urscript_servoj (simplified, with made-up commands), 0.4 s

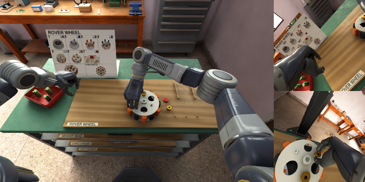R joints 5 75 -85 51 110 -100 -112, 450 4 97, -1 1 -100, -94 34 1, 25, tips 15 26 124, 24 66 125, 6 66 125, -10 40 66, -21 39 60. L joints 79 82 -90 109 72 -57 17, 475 297 173, 0 0 -100, -96 26 0, 17, tips 15 -25 124, 15 -69 126, 6 -43 74, -10 -40 66, -21 -39 59. Torso joints 604. Base. Head 0 52. Camera 110 2 638, 61 0 -79, 0 -100 0
right: servoj([0.0825, 1.3143, -1.4779, 0.8890, 1.9187, -1.7391, -1.9615])
right: rq_move(189)
right: set_thumb([0.015, 0.026, 0.124])
right: set_index([0.024, 0.066, 0.125])
right: set_middle([0.006, 0.066, 0.125])
right: set_ring([-0.010, 0.040, 0.066])
right: set_little([-0.021, 0.039, 0.060])
left: servoj([1.3859, 1.4373, -1.5647, 1.9098, 1.2600, -0.9954, 0.3037])
left: rq_move(211)
left: set_thumb([0.015, -0.025, 0.124])
left: set_index([0.015, -0.069, 0.126])
left: set_middle([0.006, -0.043, 0.074])
left: set_ring([-0.010, -0.040, 0.066])
left: set_little([-0.021, -0.039, 0.059])
set_torso([0.604])
set_base([0.000, 0.000, 0.0000])
set_head([0.0015, 0.9074])

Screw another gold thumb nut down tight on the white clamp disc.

right: servoj([0.0885, 1.3148, -1.4760, 0.9018, 1.9078, -1.7330, -1.9414])
right: rq_move(202)
right: set_thumb([0.015, 0.031, 0.123])
right: set_index([0.023, 0.063, 0.125])
right: set_middle([0.006, 0.062, 0.125])
left: servoj([1.3835, 1.4390, -1.5633, 1.9123, 1.2586, -0.9974, 0.3088])
left: rq_move(210)
left: set_thumb([0.014, -0.025, 0.124])
left: set_middle([0.006, -0.043, 0.075])
left: set_ring([-0.010, -0.041, 0.066])
left: set_little([-0.021, -0.039, 0.060])
set_base([0.000, 0.000, 0.0002])
set_head([0.0028, 0.9068])
